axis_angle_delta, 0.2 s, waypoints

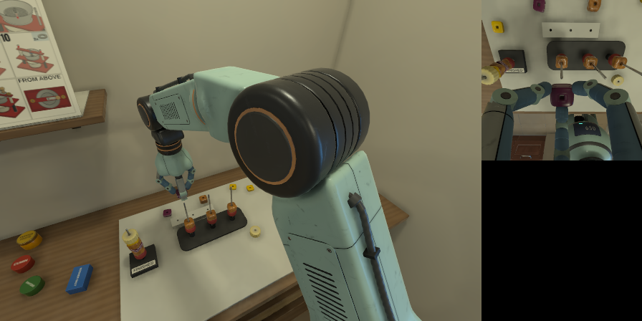R 504 145 255, 0 0 -100, -50 -87 0, 30, tips 0 -23 146, 21 12 146, -19 11 146. Base. Camera 47 172 695, 71 -35 -61, -44 -90 0

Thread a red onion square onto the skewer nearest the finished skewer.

position: 0.4 0.0 -3.1; gripper: 1.5; thumb: 0.0 0.9 -0.3; index: -1.0 -0.7 -0.4; middle: 1.0 -0.5 -0.4
base: 0.0 0.0 0.0
